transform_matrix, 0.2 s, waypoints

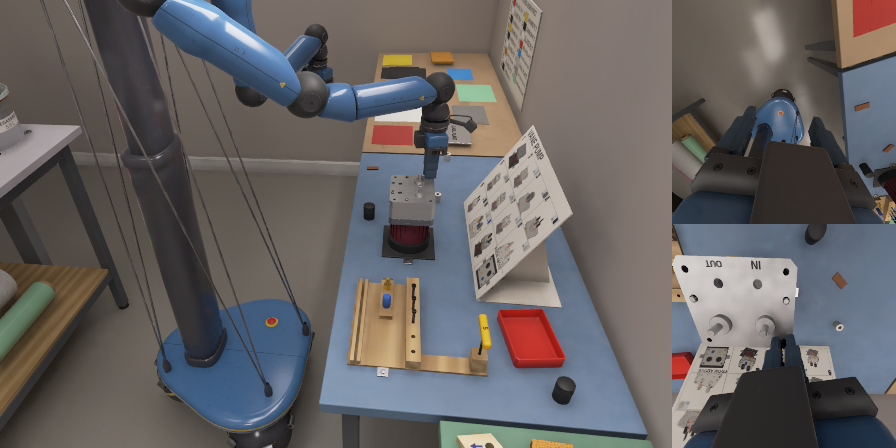R 612 41 1014, 0 0 -100, -22 98 0, 8. L 239 516 1003, 0 0 -100, 88 -47 0, 77. Base. Camera 539 -1079 1650, -13 80 -59, 99 14 -3
right matrix: -0.975 -0.222 -0.002 0.612 -0.222 0.975 -0.002 0.041 0.003 -0.002 -1.000 1.014; gripper: 0.008
left matrix: 0.470 0.883 -0.003 0.239 0.883 -0.470 0.000 0.516 -0.001 -0.003 -1.000 1.003; gripper: 0.077
base: 0.000 0.000 0.000

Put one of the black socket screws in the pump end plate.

right matrix: -0.977 -0.211 0.002 0.611 -0.211 0.977 0.003 0.042 -0.003 0.003 -1.000 1.009; gripper: 0.000
left matrix: 0.475 0.880 0.004 0.239 0.880 -0.475 -0.007 0.516 -0.004 0.006 -1.000 1.003
